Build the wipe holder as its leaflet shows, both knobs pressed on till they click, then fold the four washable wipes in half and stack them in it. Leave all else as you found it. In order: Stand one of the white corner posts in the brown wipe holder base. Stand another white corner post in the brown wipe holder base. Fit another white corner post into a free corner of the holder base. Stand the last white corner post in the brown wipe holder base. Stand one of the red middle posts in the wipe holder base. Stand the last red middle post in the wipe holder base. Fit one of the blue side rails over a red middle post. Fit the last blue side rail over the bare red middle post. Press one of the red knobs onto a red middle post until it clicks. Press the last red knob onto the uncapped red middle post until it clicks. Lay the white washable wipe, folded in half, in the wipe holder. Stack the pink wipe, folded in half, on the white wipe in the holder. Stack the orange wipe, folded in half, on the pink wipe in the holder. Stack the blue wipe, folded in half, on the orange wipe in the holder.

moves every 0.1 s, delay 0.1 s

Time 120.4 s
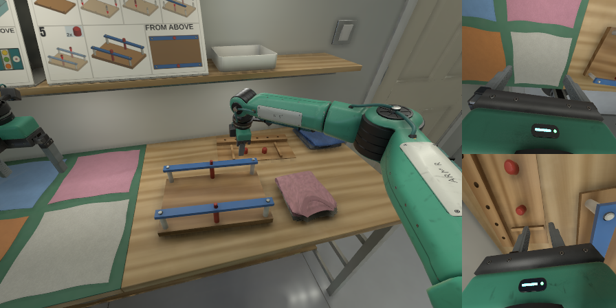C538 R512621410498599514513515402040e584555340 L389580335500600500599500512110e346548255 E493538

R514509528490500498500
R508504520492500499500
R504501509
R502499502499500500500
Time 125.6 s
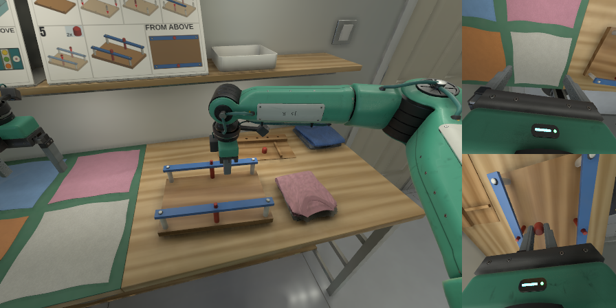C538 R498603359499600508512508401021e591542337 L389580335500600500599500512110e346549255 E493538

R487501450493500500500
R488501452496500500500
R492503462498500500500
R496505473
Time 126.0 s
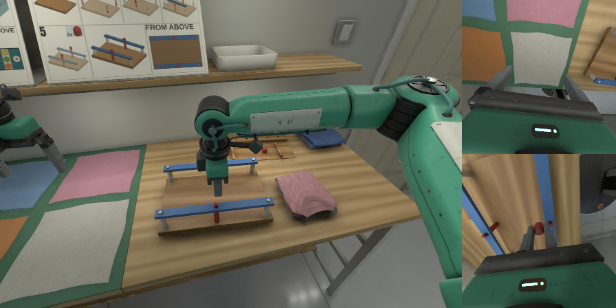C538 R493603339500600501512501401021e586540337 L389580335500600500599500512110e346548255 E493538

R499505485
hold
hold
hold
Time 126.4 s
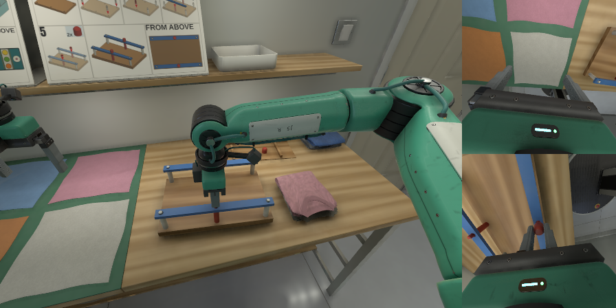C538 R492605334500600500512500401021e585541338 L389580335500600500599500512110e346548256 E493538

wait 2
R501501499
R501503500
R501504500
R501504500
R501504499
